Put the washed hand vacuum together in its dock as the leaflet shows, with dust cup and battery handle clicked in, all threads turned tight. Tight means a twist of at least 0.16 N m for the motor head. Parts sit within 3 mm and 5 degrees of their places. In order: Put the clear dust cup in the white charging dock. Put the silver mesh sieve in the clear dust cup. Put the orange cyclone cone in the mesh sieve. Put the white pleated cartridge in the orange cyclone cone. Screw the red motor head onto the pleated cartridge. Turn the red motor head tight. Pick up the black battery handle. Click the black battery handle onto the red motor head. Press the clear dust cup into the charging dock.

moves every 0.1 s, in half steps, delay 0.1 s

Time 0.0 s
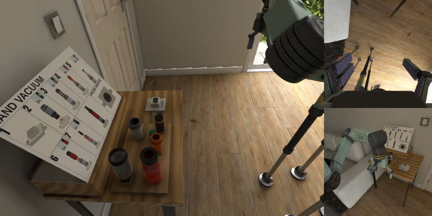C542 R591587413500600500480500598120e565542328

hold
B504498500
B516494500
B531488500
B545483500
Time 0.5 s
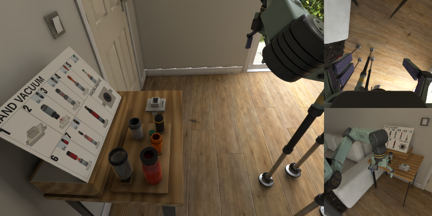C542 R588586413500600500480500598120e563542328

B551480501
B554479501
B548481500
B538485500
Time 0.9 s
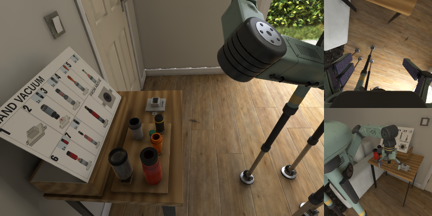C542 R564587417500600500480500598120e542542331

B523491500
hold
hold
hold
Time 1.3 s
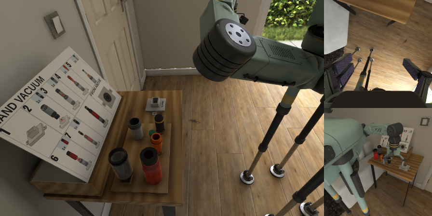C542 R555587419500600500480500598120e529542334

hold
hold
hold
hold
R491502491500500500462
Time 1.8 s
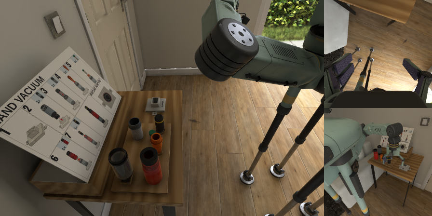C542 R556587418500600500480500598120e530542333

R479504479
R458506461
R439508444
R422512430e538512414
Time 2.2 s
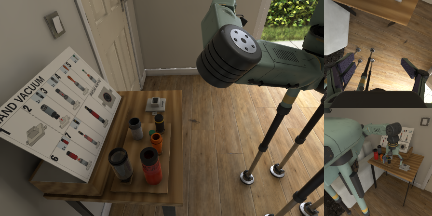C542 R552587415500600500480500598109e531545328

R414514422e546510411
R412512419e552502418
R414514422e549504430
R411514421e544508441
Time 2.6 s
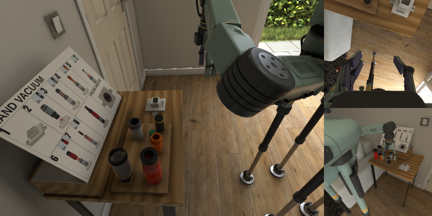C542 R532590397501600500480500598082e542548307

R413514421e543502449
R413514420499498502500e543492458
R412514419e532502468
R412514419e520518474
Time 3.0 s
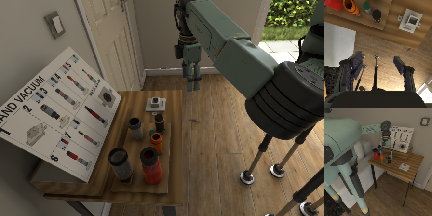C542 R517593383501600501479500598082e548549300

R411516421e510524483
R414516424e505520489
R414514424e501518494
R414516422e503496499
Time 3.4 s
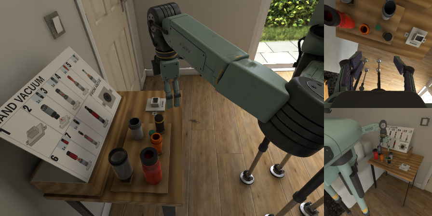C542 R498596366500600501479500598082e551553295

R413516421e503482503
R411514421499498502500e494490508
R412516423
R413518426
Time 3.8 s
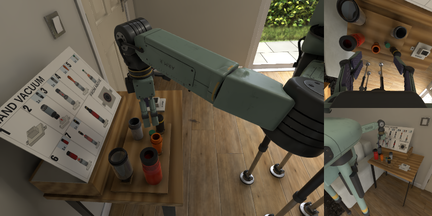C542 R478599348501600501478499598082e550553296

R411518425
R419518431
R427518439
R447516457
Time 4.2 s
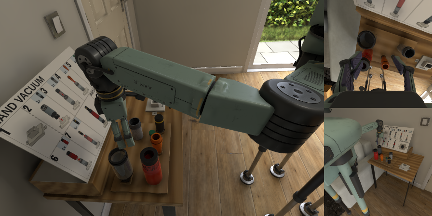C542 R463603334501600501478499598082e545556300

R467512476
R484508493
hold
hold
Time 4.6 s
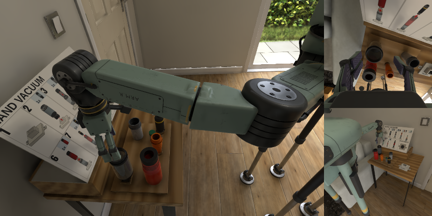C542 R455605327500600501478500598082e542557304

hold
hold
hold
R504504495
R509510491
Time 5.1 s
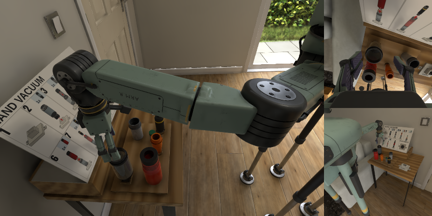C542 R455606328500600500478500598082e542557304

R510526487500502500500
R510540487498504499500
R509554491
R504560495
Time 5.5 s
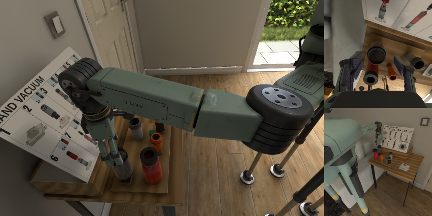C542 R457610325500600500480500598082e543560301

R500552500
R499540502
R500530500
R500520500
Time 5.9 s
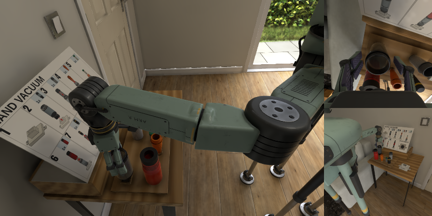C542 R457621325500600499480501598082e544565300

hold
hold
R500500500
R500500500502500501466
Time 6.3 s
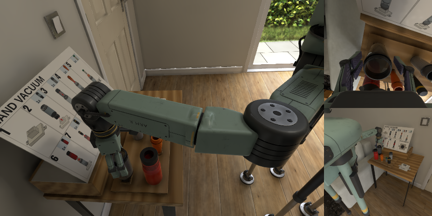C542 R457624325500600499480501598082e544566299

hold
R500500500500500500500
hold
hold
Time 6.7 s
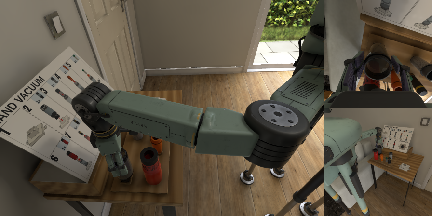C542 R457624325500600500480500598062e544566299

hold
hold
hold
hold
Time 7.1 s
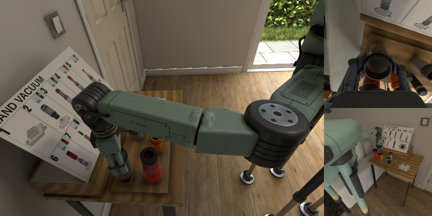C542 R457624325500600500480500598059e544566299

hold
hold
hold
R500490500
R500476500
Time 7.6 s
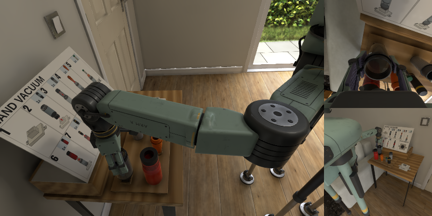C542 R457624325500600500480500598059e544566299

R501458503
R502444505
R505424522
R510412542
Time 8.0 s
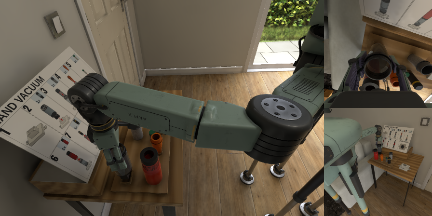C542 R458616325500600500480500598059e544562300

R514416566
R518428583
R521446595
R524458603
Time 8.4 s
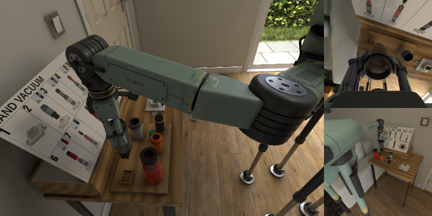C542 R461598340500600499480500598059e542552305

R526470608
R527482611
R525490610500502500500
R526494613
